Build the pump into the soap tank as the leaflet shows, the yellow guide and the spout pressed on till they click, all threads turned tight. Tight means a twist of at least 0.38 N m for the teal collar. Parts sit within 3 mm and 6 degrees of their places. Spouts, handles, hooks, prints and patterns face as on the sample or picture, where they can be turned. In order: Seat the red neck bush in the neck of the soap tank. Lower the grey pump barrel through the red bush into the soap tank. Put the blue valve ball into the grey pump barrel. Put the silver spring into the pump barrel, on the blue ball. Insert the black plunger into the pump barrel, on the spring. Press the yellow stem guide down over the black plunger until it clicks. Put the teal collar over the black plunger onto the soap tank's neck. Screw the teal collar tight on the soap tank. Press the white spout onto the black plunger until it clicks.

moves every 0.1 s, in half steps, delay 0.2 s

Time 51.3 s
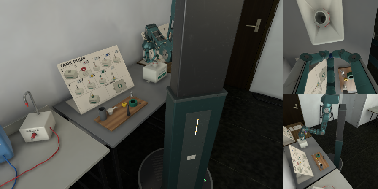C533 R514630561500600500515500401008t500487652i511507651m489506652e539588484

R535504554502514499500
R528506544500512500500
R521506530501510502500
R513506518
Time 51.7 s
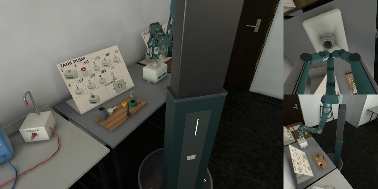C533 R523631574500600500503500400008t500487652i511507651m489506652e539585493

R504504509502502499500i491494495m508494496
hold
hold
Ri491494495m509494495
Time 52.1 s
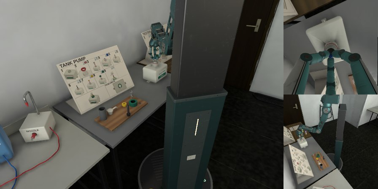C533 R524632576500600500500500400008t500487652i511507651m489506652e539585495

hold
R502504499
R499508498
R499512498
R499512498
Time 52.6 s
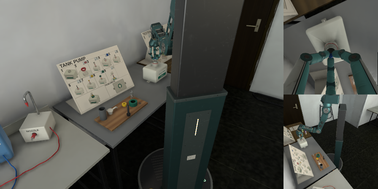C533 R524633576500600500500500400008t500487652i511507651m489506652e539585495

R500510500t500504499i495497498m504497498
Rt500501500i499500500m501500500
Rt500499500i501500500m499500500
Rt500498499i501501499m499501499
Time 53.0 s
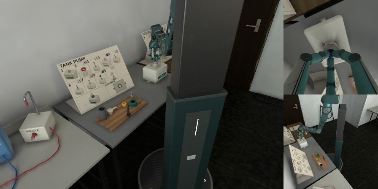C533 R524635576500600500500500400009t500487652i512507652m489506652e539585494

Rt500498499i502501499m498501499
Rt500497500i502501500m498501500
Rt500495500i504502500m495503500
Rt500496501i503502501
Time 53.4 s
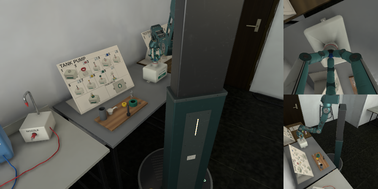C533 R524635576500600500500500400013t500485651i513508651m487507652e539585494

hold
Rt500499501i502501501m498501501
Rt500499500
hold
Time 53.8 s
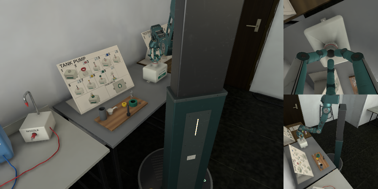C533 R524635576500600500500500400024t500480652i517510652m482510653e539585494

hold
R497496495
R492492486
R483494468
R470498450t500497500i503501500m498501500
R460502433t500496500i503502500m497502500
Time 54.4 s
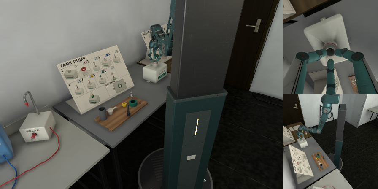C533 R523634575500600500500500400024t500480652i518510653m482510653e539585493

R454504420t500497500
R449504413
R448506415
R448512415
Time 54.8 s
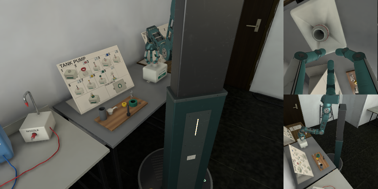C533 R514634558500600501500501400030t500476652i520512653m480512653e539589479

R448516415
R451518415
R451522415
R450526418
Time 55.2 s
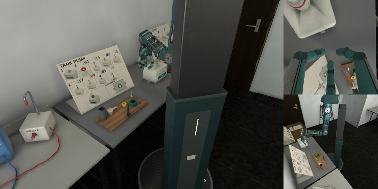C533 R502637540500600501500501400031t500476652i521512653m479512653e542591469

R450530418
R453534418
R452536421
R458532429
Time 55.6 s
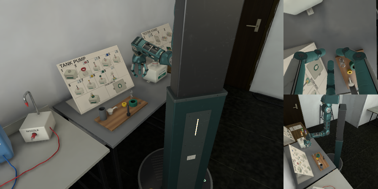C533 R492643521500600501500501400031t500476652i521512653m479512653e545591465

R463528440
R470524450
R474522459
R483518473
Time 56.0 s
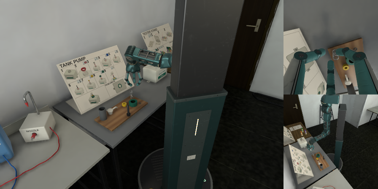C533 R484649508500600501500501400031t500476652i521512653m479512653e545591465

R491512484
R495506493
R499502498498500501500
hold
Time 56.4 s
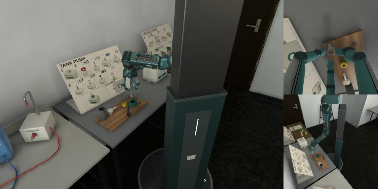C533 R480653501500600500500500400031t500476652i521512653m479512653e543591465

hold
R500506500
R500514500
R498520501
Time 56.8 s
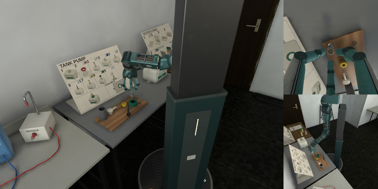C533 R479653501500600500500500400031t500476652i521512653m479512653e543591465

R497522500
R499522498
R500516500
hold
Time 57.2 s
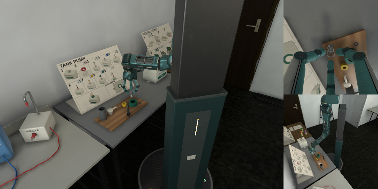C533 R479658501500600500500500400031t500476652i521512653m479512653e542591465

R500502500
Rt500503500i497498500m503498500
Rt500505500i495497500m505497500
hold
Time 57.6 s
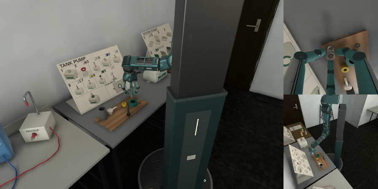C533 R479659501500600500500500400030t500477652i520512653m479512653e542591465

Rt500505500i495497500m505497500
Rt500505500i496498500m504497500
Rt500502499i497498498m503498498
Rt500504498i493496496m506496496
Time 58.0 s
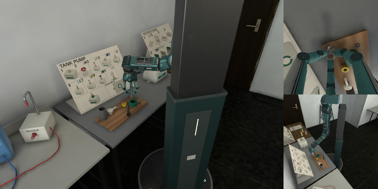C533 R479659501500600500500500400019t500482653i516509653m485509653e542591465

Rt500505497i492495495m507496496
Rm506497497
hold
hold
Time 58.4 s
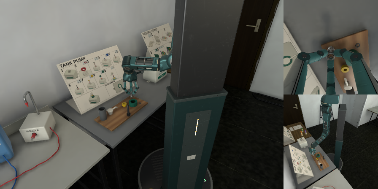C533 R479659501500600500500500400017t500482652i515509652m486508652e542591465

R502492503
R506482508
R513470522
R522458538
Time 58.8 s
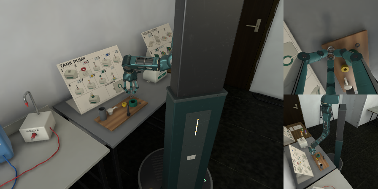C533 R480657502500600500500500400017t500482652i515509652m486508652e543591465

R533446555
R540438565
R543434572
R544436574t500506497i492495496
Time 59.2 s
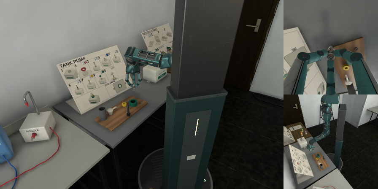C533 R486646513499600499500499400017t500482652i515509652m486508652e545591465

R545438576t500507496i491494495m507496496
R545442578t500508496i490493495m508495496
R547448582t500505498i494495497m504497498
R551454584i494495496
